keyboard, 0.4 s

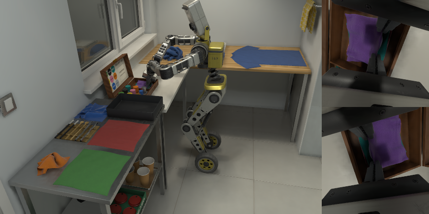R -137 909 2144, -37 93 -8, -91 -34 25, 3. L -157 908 2067, -28 93 25, 91 34 -24, 3. Base. Camera 959, -3 48 88, 100 5 0

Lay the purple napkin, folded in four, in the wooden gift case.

R> d1 f1 l1 z2 L> d1 f1 x1
